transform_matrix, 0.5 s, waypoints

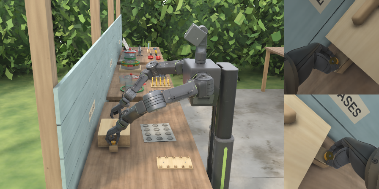R 564 -218 59, 0 0 -100, 100 -10 0, 20, tips 9 22 104, 19 56 105, 4 54 105, -9 36 47, -18 35 43. L 561 120 59, 0 0 -100, -98 18 0, 21, tips 15 -22 104, 19 -56 105, 3 -55 104, -9 -36 47, -18 -35 43. Base. Camera 437 1704 882, -3 -95 -32, -100 3 0
right matrix: 0.097 0.995 0.002 0.564 0.995 -0.097 0.003 -0.218 0.003 0.001 -1.000 0.059; gripper: 0.020; thumb: 0.009 0.022 0.104; index: 0.019 0.056 0.105; middle: 0.004 0.054 0.105; ring: -0.009 0.036 0.047; little: -0.018 0.035 0.043
left matrix: -0.175 -0.984 -0.003 0.561 -0.984 0.175 0.005 0.120 -0.004 0.004 -1.000 0.059; gripper: 0.021; thumb: 0.015 -0.022 0.104; index: 0.019 -0.056 0.105; middle: 0.003 -0.055 0.104; ring: -0.009 -0.036 0.047; little: -0.018 -0.035 0.043
base: 0.000 0.000 0.000

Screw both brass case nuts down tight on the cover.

right matrix: 0.142 0.990 0.001 0.563 0.990 -0.142 0.002 -0.215 0.002 0.001 -1.000 0.060; gripper: 0.028; thumb: 0.008 0.018 0.104; index: 0.020 0.059 0.106; middle: 0.004 0.060 0.106
left matrix: -0.230 -0.973 0.001 0.561 -0.973 0.230 0.000 0.121 0.000 -0.001 -1.000 0.059; gripper: 0.027; thumb: 0.015 -0.019 0.105; index: 0.019 -0.059 0.105; middle: 0.003 -0.058 0.105; ring: -0.009 -0.035 0.047
